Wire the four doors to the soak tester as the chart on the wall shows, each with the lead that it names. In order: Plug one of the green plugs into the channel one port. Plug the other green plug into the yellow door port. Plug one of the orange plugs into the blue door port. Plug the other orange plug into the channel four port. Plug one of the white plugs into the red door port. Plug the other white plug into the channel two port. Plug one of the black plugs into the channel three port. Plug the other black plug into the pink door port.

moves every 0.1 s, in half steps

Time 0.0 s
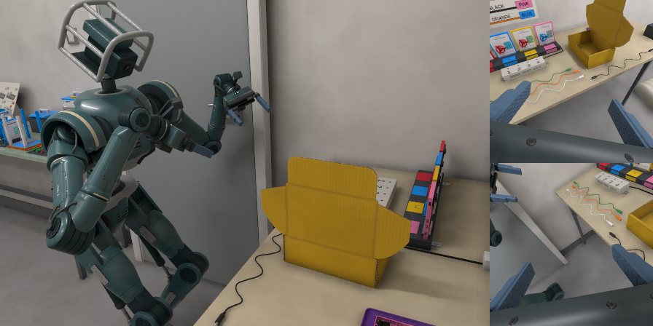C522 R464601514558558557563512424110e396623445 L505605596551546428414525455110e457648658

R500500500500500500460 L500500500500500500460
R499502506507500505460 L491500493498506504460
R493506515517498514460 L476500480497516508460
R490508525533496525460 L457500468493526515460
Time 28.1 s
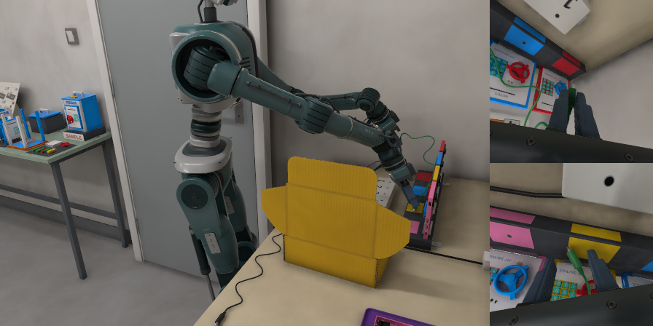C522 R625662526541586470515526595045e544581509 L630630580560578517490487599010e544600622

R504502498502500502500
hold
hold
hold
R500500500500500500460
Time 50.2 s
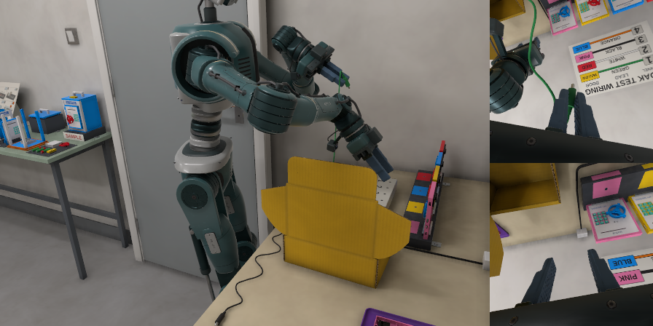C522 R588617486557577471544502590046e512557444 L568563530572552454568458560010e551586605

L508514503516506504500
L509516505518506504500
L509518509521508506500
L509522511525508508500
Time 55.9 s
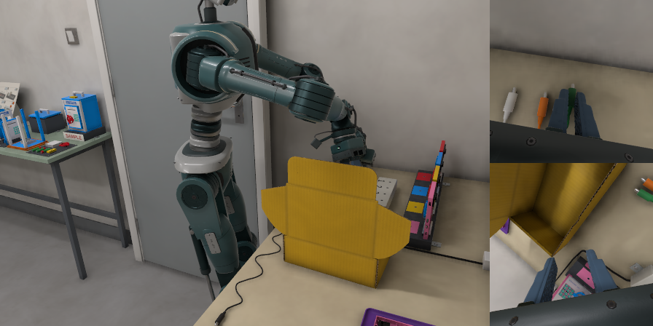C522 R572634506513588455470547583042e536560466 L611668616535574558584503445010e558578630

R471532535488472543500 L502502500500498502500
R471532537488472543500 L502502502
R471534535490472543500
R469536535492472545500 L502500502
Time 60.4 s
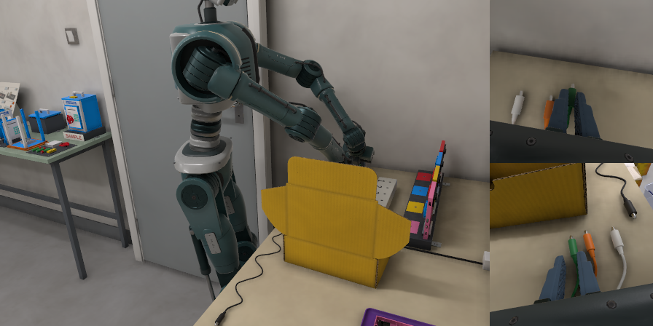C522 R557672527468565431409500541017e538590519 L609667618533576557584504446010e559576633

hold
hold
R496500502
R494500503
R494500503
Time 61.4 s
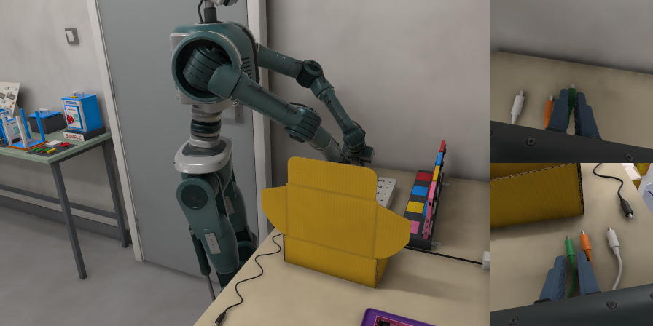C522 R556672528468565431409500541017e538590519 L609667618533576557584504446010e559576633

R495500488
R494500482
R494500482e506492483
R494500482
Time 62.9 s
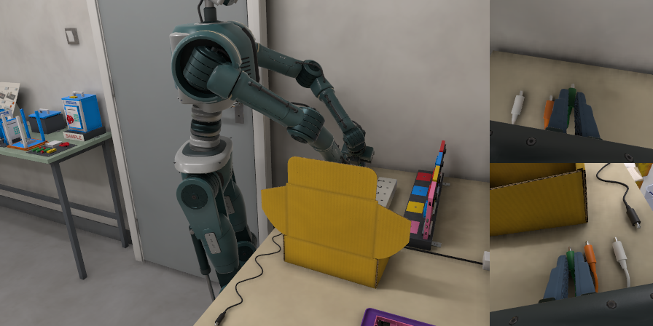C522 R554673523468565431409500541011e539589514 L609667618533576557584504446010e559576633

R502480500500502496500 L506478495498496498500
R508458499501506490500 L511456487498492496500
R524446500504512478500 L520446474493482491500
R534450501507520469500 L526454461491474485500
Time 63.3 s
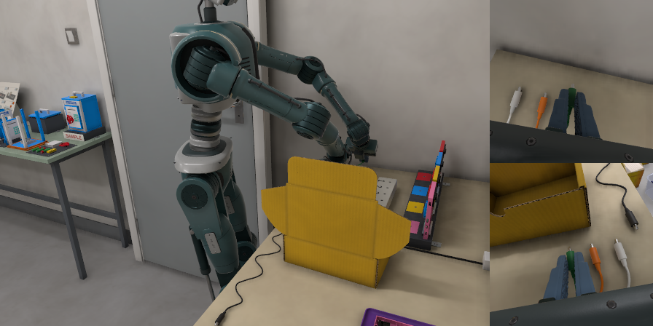C522 R557665523472569434412509547011e542584508 L612659614531576557589498454010e560572634

R544458502508524461500 L530458457486468481500
R549468503510526457500 L528462457484466477500
R551474505510526455500 L525464463482466476500
R555476505510526455500e509468471 L521464468480468476500
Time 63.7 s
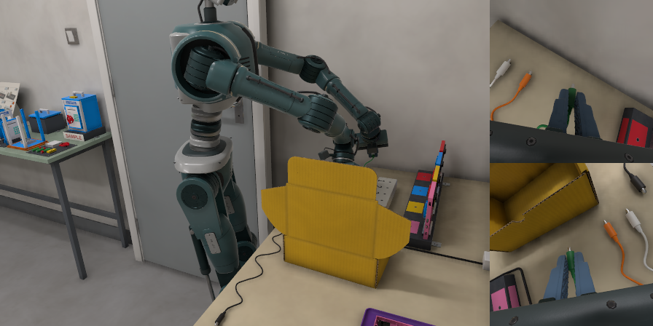C522 R567658524484581443429530563011e544577499 L618651606530578555595480478010e561570628

R557478507512526457500 L519464470477468474500
R557482507512526457500 L517466470477468474500
R557484509514526456500 L515468470477466474500
R559484508514528456500 L515470472477466474500
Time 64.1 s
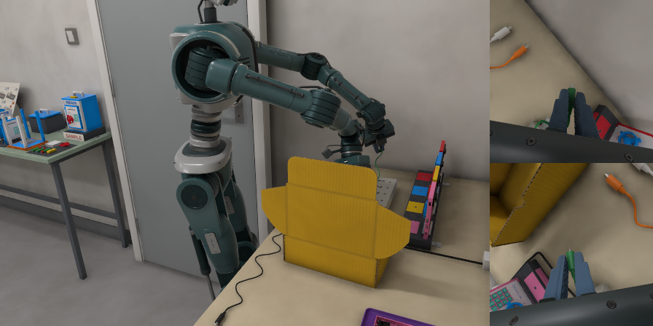C522 R579654525500588452454542578011e545572494 L621644600532581548592461505010e562568628

R561486508514528458500 L515472472475466474500e504486500
R561488508516528458500 L515474472475466474500
R563490508518526458500 L515476470475466472500
R563492508518526458500 L515480472475464472500
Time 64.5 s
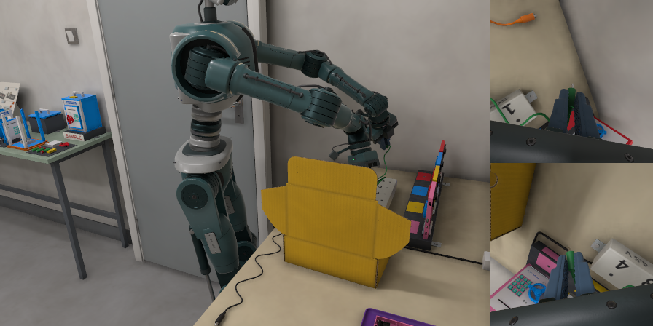C522 R592652527518590461484542589011e545571491 L624638594537583542578448535010e563566628

R563492506518526460500 L515480472473464474500
R561494508518526460500e500500498 L516480474471464475500
R561494508520526462500 L516482474471464473500
R561496508521524464500 L516484476471464473500
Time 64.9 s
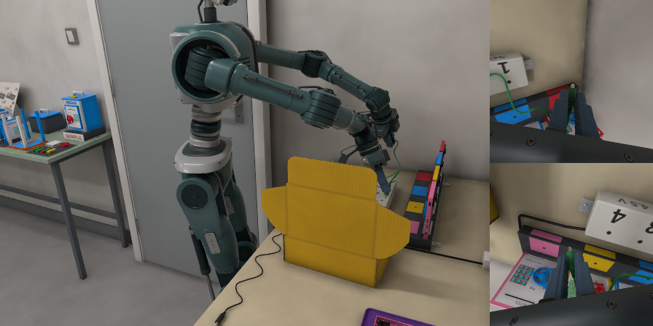C522 R605650529536588468512530595011e545571491 L627634588542584534555446564010e563566629

R561498506521522466500 L514486477471464475500
R559500506519522468500 L514488479471464475500
R557500507519520470500 L514490481471464475500
R555502507517518472500 L512494483471466475500
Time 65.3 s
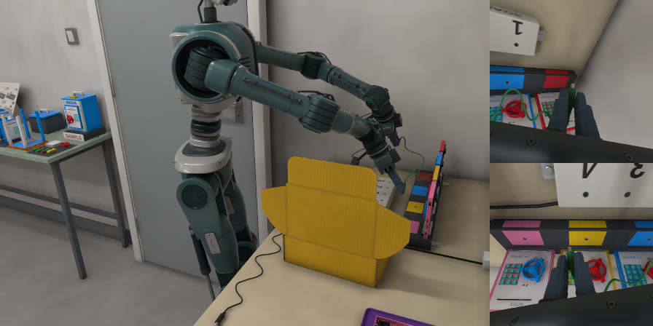C522 R617650530551582473531512594011e544575493 L630632584549583528526455585010e562568629

R551508505516516476500 L512496483472466477500
R544514502512514481500 L511498485472468477500e498506502
R536518499509510487500 L509498487476472480500
R526520498505506491500 L507498491480478484500
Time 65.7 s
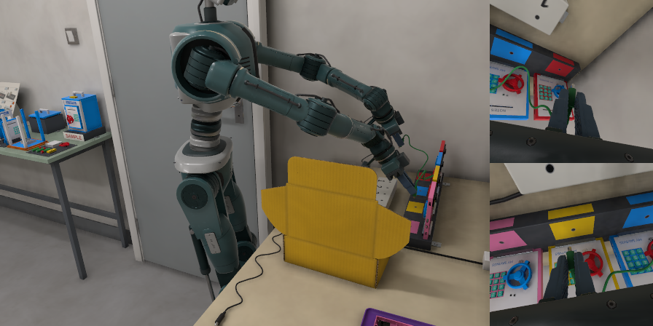C522 R626653530558577475540500591011e543579498 L632631581555580524501471596010e562569629

R518518498 L503500492485484489500
R510516497502500498500 L504500496489488491500
hold
R502502498
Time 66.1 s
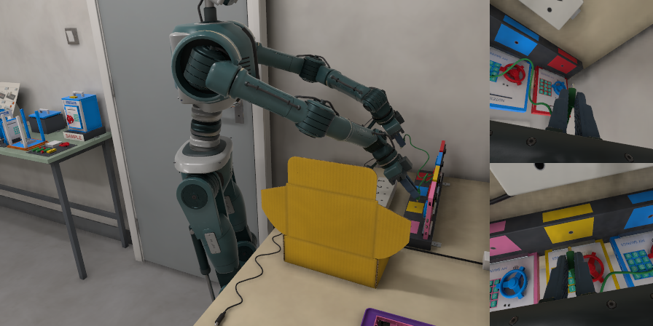C522 R628656530559577475541498591011e543581501 L633631580557579523493477597010e561571629

hold
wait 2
R498504502
R499508506
R499512506498500500500
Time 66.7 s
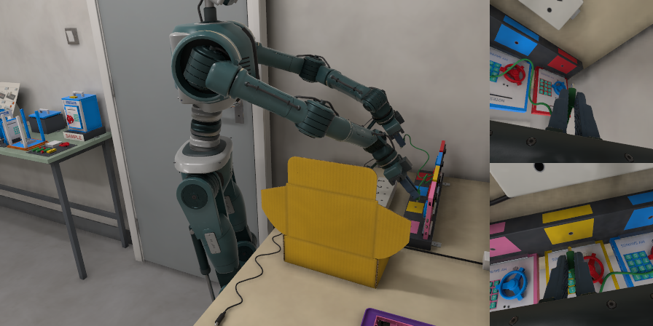C522 R628657530559577475541498591011e543581502 L633631580557579523493477597010e561571629

R499510506
R499512506
R498512504
R498512502
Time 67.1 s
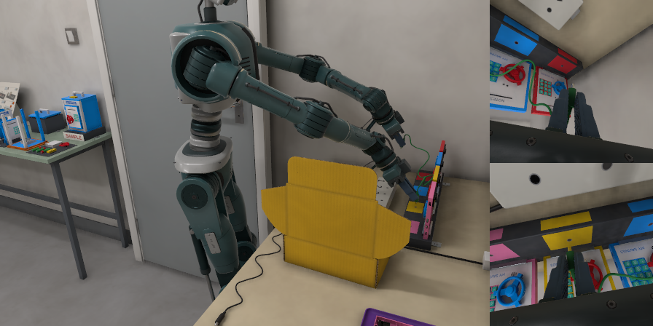C522 R628659531559577475541499591011e542582504 L633631580557579523493477597010e561571629

R500510504
R500510504
R500510502
R500510500
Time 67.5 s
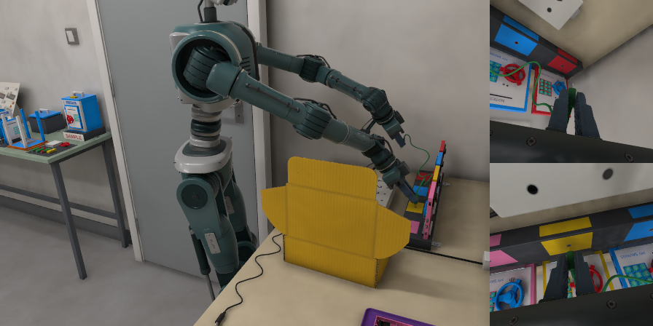C522 R628661532559577475541499591011e542584506 L633631580557579523493477597010e561571629

R500510498
R498510500
R498512500
R498516500500502500500
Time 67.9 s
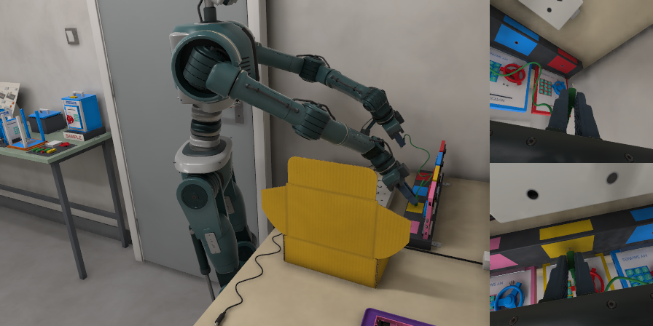C522 R628662532560576475541499591011e541584508 L633631580557579523493477597010e561571629

R496518500
R496520500
R496524498
R496526498
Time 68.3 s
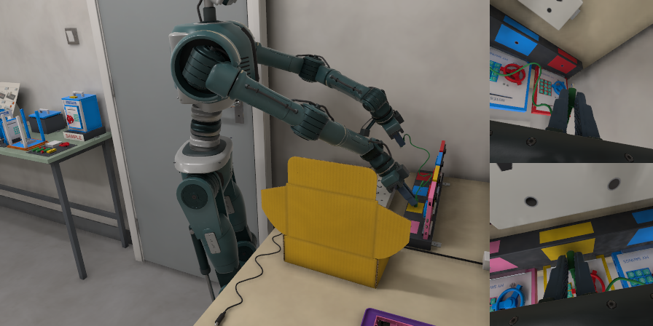C522 R628664532560575474541499591011e541585509 L632631580557579522493477597010e561571629

R494520499
R494520499
hold
hold
R496514500
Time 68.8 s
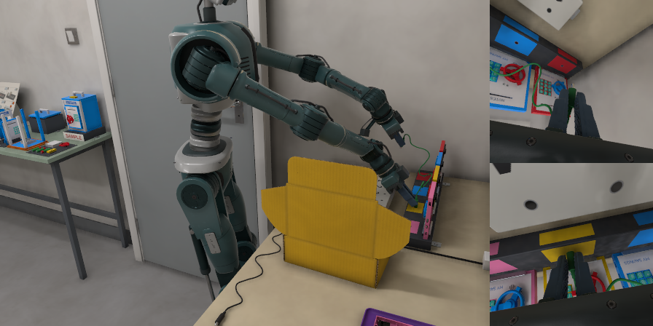C522 R628664532561575474541499591011e541586510 L632631580557579522493477597010e561571629

R496508500e504494498
R498502500
R498500500
R498498500
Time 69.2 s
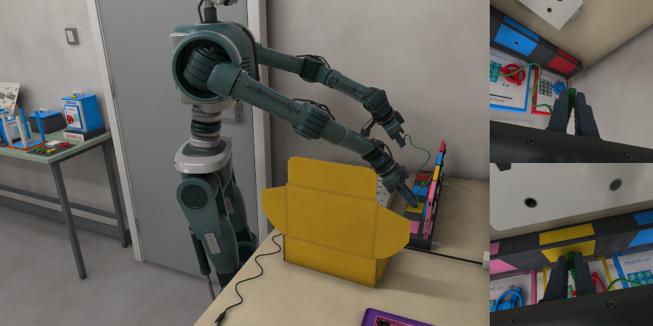C522 R628664532559576474541499591011e542585509 L633631580557579523493477597010e561571630

hold
hold
R498498500500500500512
hold
R498500500
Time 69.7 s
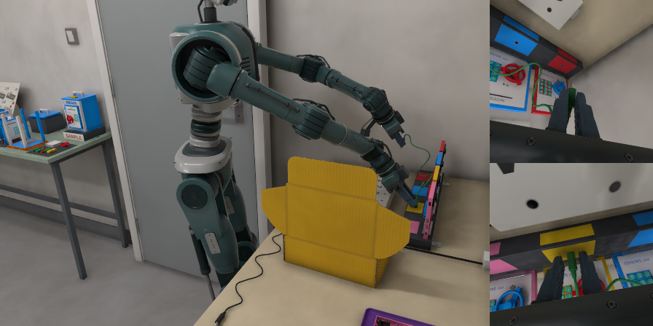C522 R627664532559576474541499591023e542584509 L633631580557579523493477597010e561571630

hold
hold
hold
R498498502
R487484507 L505504506
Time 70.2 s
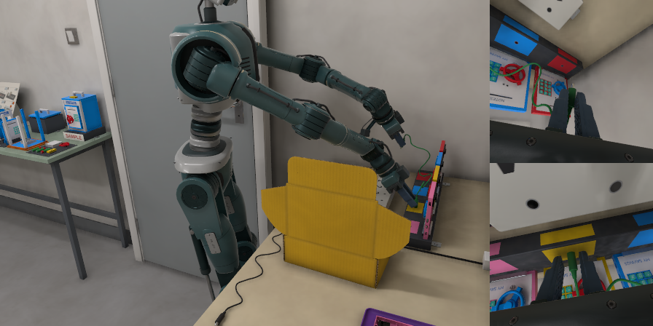C522 R627664532559576474541499591023e542584509 L633631580557579523493477597010e561571630

R473464511 L509508511498498502500
R455440514 L509514513498496502500
R441426510498498502500 L503518508496494500500
R428424483496494502500e499454404 L483524492494490497500
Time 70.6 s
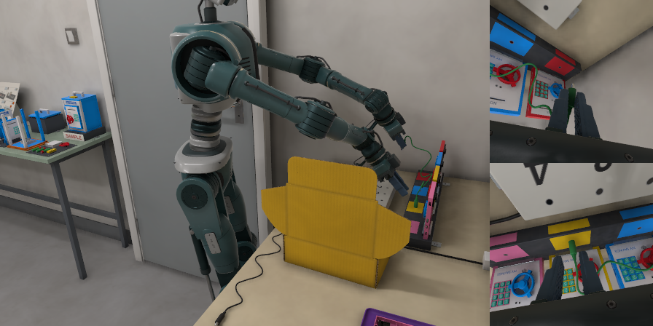C522 R619653535559576474541499591023e543580496 L634634582556580523491479597010e561572629

R421432453494490505500e488450391 L462530478489486493500
R414446442495488511500e478456396 L440542460483484488500
R409462450495486515500e471462408 L431550454480482484500
R412482466499488514500 L448558465483486486500
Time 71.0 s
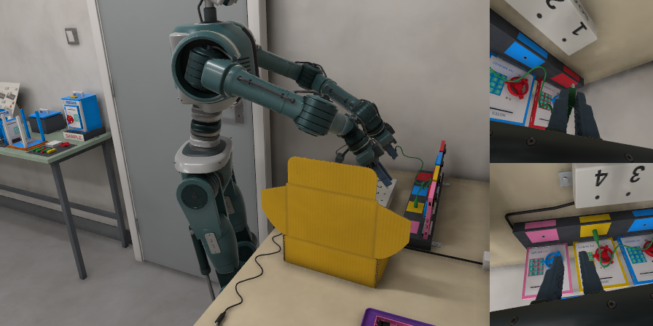C522 R601641525557579477532504595023e539570475 L623642575559578520479491597010e558579629

R423498477503492510500 L476556480485494491500
R446508485505496506500 L498550496491498495500
R467508491502498504500 L508536501
R484506498 L508520501498500500500
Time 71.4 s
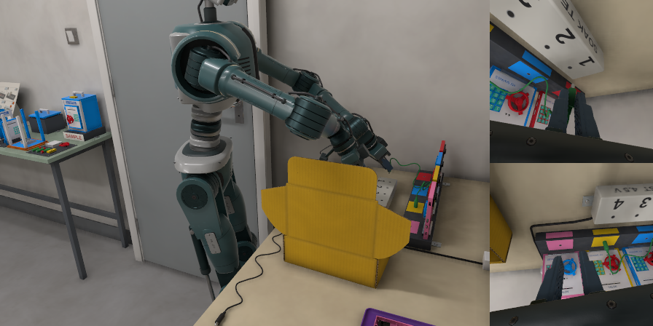C522 R589641522554582481528503596023e533570466 L621652573562576517475499597010e555585628

hold
hold
L500500500
hold
L500504498
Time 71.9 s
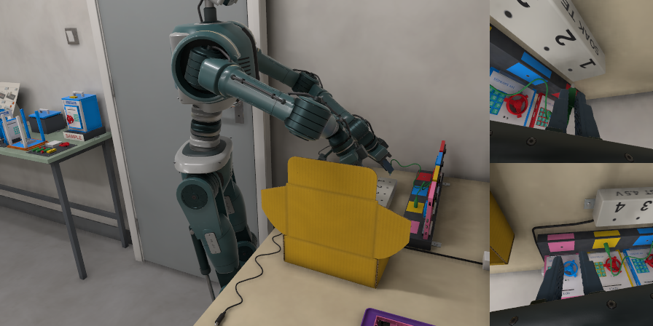C522 R589642522554582481528503596023e533570466 L621653573562577516475499597010e555585627

L500508496
L499510494498500498500
L499510492
L499512494
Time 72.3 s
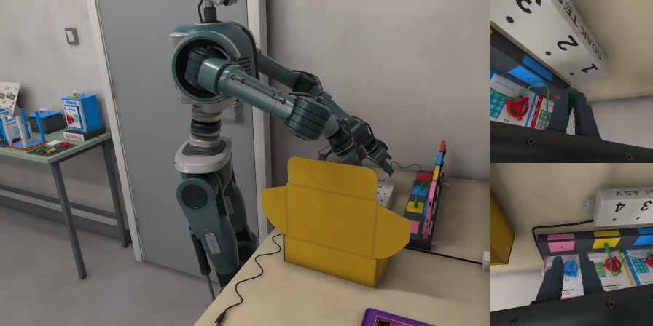C522 R589642522554582481528503596023e533570466 L621654572563576516475500597010e554586626

L500512496
L498512496
L498512496500502500500
L500510498e502498496
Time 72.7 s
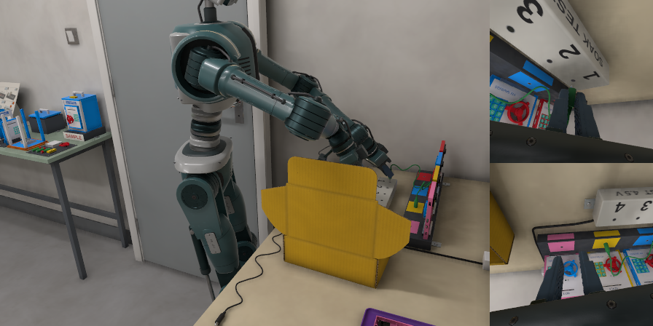C522 R589642522554582481528503596023e533570466 L621657571563576515476500597010e553587625

L500510500
L500508500
L500510500
L500512500
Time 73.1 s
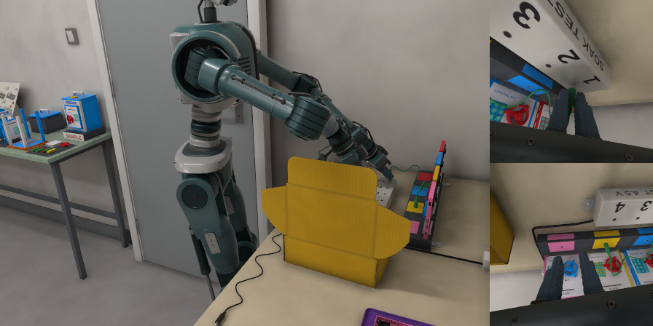C522 R589642522554582481528503596023e533570466 L621658571563576515476501597010e554587624

R500500500 L498514500
L498516500
L498520502
L496522502498500502500
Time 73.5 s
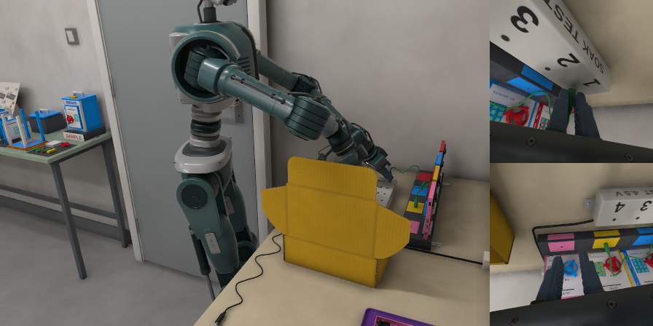C522 R588642522554582481528503596023e533570466 L621659571564576515476501597010e553588623

L496526502
L496526502
L496520502
hold
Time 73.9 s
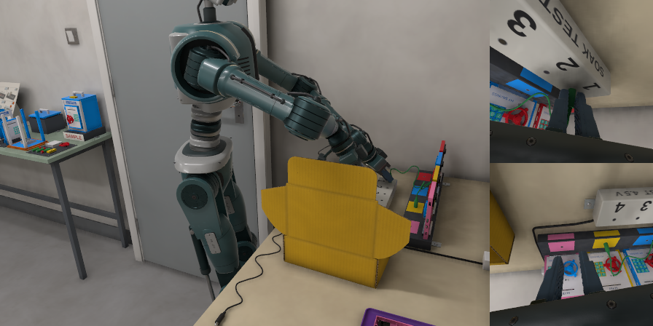C522 R588642522554582481528503596023e533570466 L621661571564575515476501597010e553589623

hold
L496514502
L498508500
L498502500
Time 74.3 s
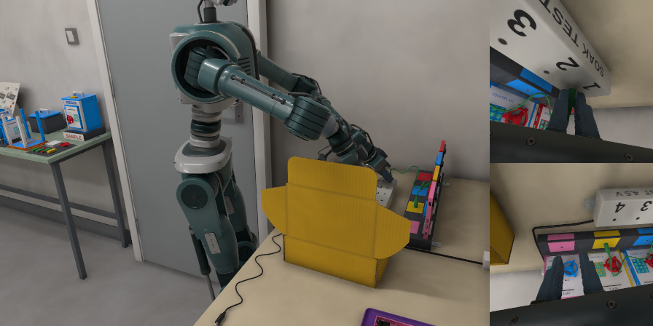C522 R589642522554582481528503596023e533570466 L621661571564576515476501597010e553589623

L498498500
hold
hold
hold
L498498500500500502513
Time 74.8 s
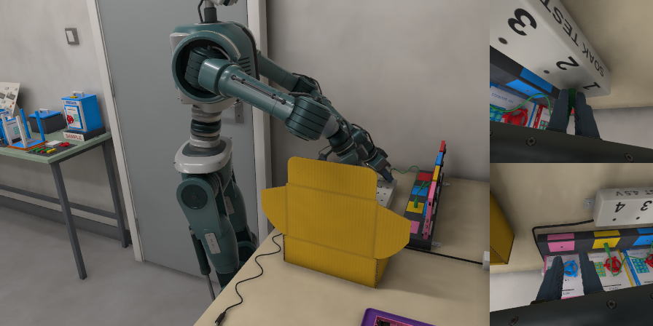C522 R589642522554582481528503596023e533570466 L621661571563576514476501597010e553588623

hold
L500498500
hold
hold
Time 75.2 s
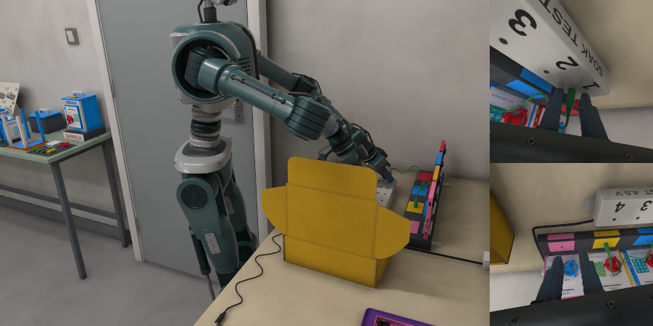C522 R589642522554582481528503596023e533570466 L621660571562577515476501597023e553588623

L500502500
R496500498496496502515 L496496498
R487502495490490505500 L485482495
R477504492483484510500 L473466495502500500500
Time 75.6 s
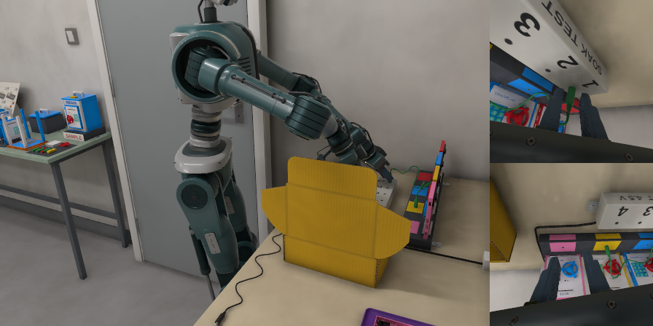C522 R587642521553583480524508597037e533569466 L619658570562577515476501597023e553588624

R467504491477478514500 L461454492502502502500e510482525
R463502493471472517500 L453452494507506505500
R460502498468470521500e520478516 L451456497515512509500
R462502502468470523500 L458470504524518516514
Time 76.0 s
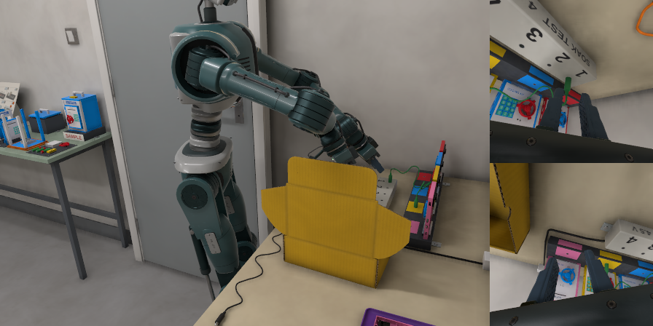C522 R579643520546584472502530595038e535566468 L610649569560578516483493598025e555584629

R464500503470470523500 L467486511530524521500
R468502505472472523500 L476500520533528525500
R473502509476476522500 L480510524533530527500
R477500510478478522500 L484514526533532527500
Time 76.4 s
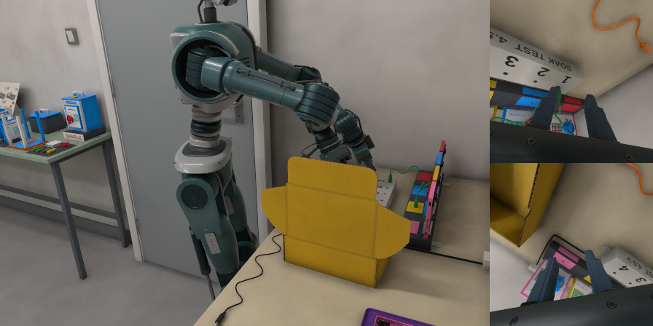C522 R573643521539585465478546586038e540564473 L605649574551583524506469595037e557581630

R479500512482478522500 L487516527533532527500e509482493
R479502512484478522500 L487514529533532527500
R481502512484480522500 L489512531531532527500
R481502516484480524500 L487514533531532527500
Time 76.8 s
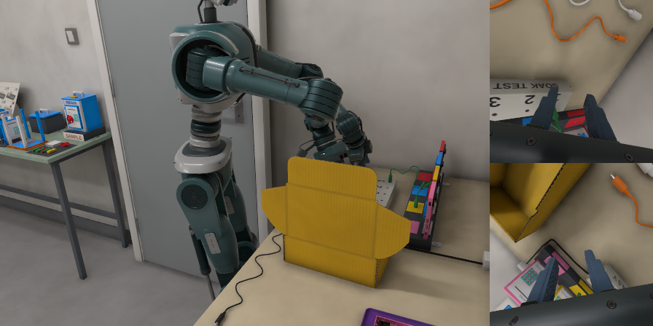C522 R569643524531586460458550575038e543563478 L602652580542585533534452581037e558578629

R484500518484480524500 L489514537531532527500
R483500516486480523500 L489514537529532527500
R484502518488482525500e513492529 L489514537529532529500
R486502517490482525500 L489514537527534530500
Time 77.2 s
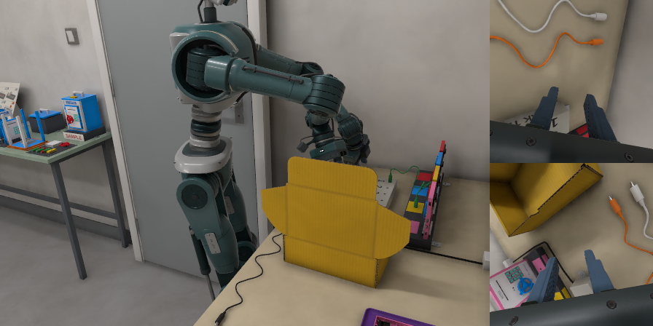C522 R565643527522587455439548563038e545562484 L600655588534584543561446558037e559577629

R486502517490482525500 L489514537527534530500
R486502517490482525500 L490514541527532530500
R486500517492480525500 L490514539527532530500
R486500517494480525500 L490512539527534530500
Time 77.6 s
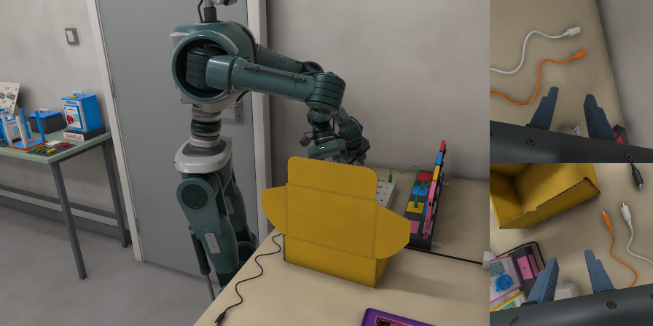C522 R562643531513587453423539551038e547562490 L598658596528581551582452530037e559576629

R488500519494482525500 L490510539527534530500
R488502519495482527500 L490510541527534530500e504494496
R488502519495482527500 L490510541527534530500
R488502517494482525500 L490510539525532528500
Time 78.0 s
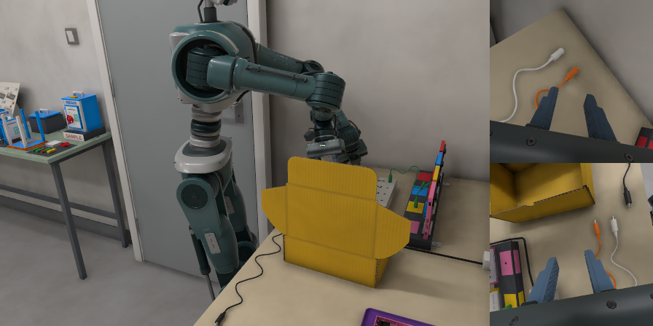C522 R560644535503587450411525539038e548562495 L596660605526575560595468499037e560575629

R488500517496482524500 L489508537525530528500
R489500515498486522500 L491506535523528526500
R491500513498488518500 L493506529518524522500
R493500511497490514500 L494504523516518517500
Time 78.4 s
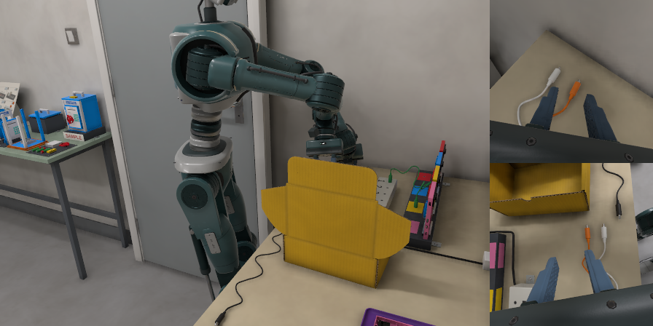C522 R558644538495585448405512529038e549564499 L595662611526570567596486478037e559575629

R495500509499492510500 L494504517511514511500
R496500504499496506500 L497502508507510507500
hold
L500500500
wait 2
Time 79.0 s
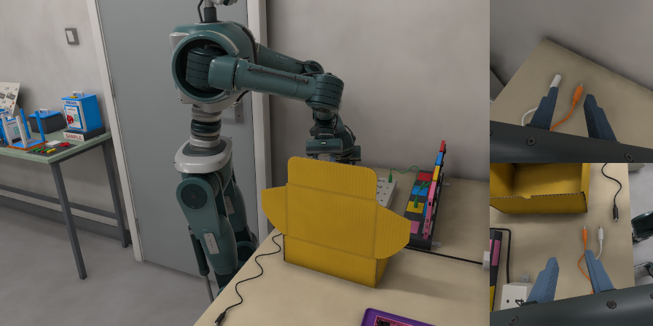C522 R557644538493585447404509526038e549564501 L594662613527568568595491472037e559576629

B500498497
B498491488
R500500500 B497483477
B496477470
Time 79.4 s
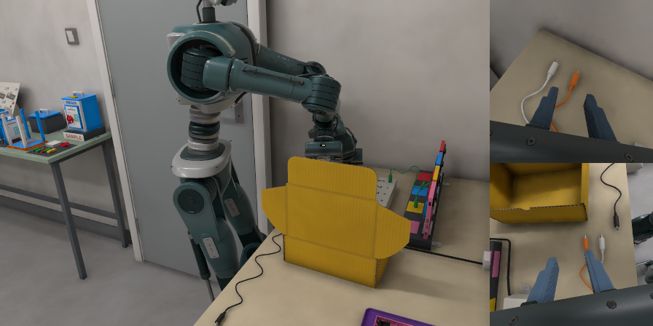C522 R554644531491585447405509530038e546564495 L594662604530568567594491468037e560576623

B496477471
B497483478
B498492489
hold
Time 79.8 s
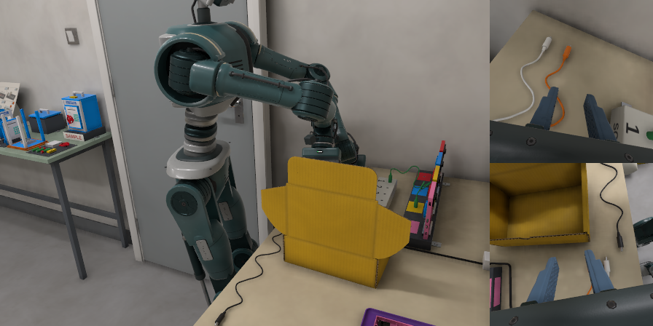C522 R550644520488585448407509535038e539564483 L594662590533568565592491462037e561576610

hold
hold
hold
hold
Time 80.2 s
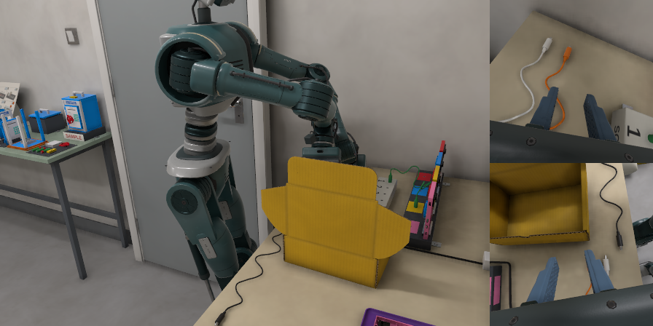C522 R550644520488585448407509535038e539564484 L594662591533568565592491463037e561576611

hold
R494508501496498502500 L508496523502504502500
R490518503492496505500 L517490549504506504500
R489534511491494509500 L523482576505510508500
